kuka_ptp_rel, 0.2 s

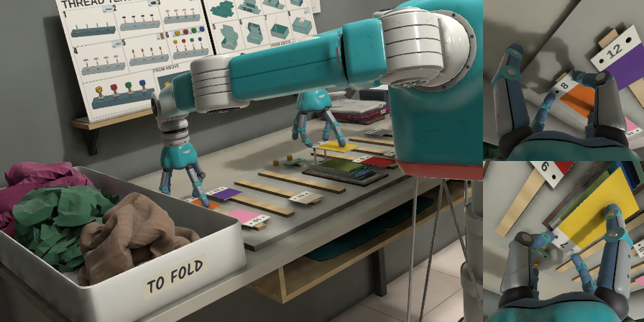R joints 83 33 -74 95 85 -88 0, 439 -66 92, 0 -1 -100, 19 98 -1, 42, tips 0 -27 123, 77 0 122, 0 28 123, -76 0 121. L joints 81 35 -83 50 -85 76 -71, 608 239 33, 1 -1 -100, -20 -98 0, 42, tips 0 27 122, 76 0 121, 0 -29 122, -81 0 120. Torso joints 414. Base. Camera -318 1101 456, 63 -73 -27, -77 -62 -13

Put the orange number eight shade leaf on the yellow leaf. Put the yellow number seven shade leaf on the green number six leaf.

R: PTP_REL {A1 0.38, A2 -0.12, A3 -1.14, A4 -0.20, A5 0.25, A6 1.07, A7 0.61}
R: GRIP(26.7)
L: GRIP(27.3)
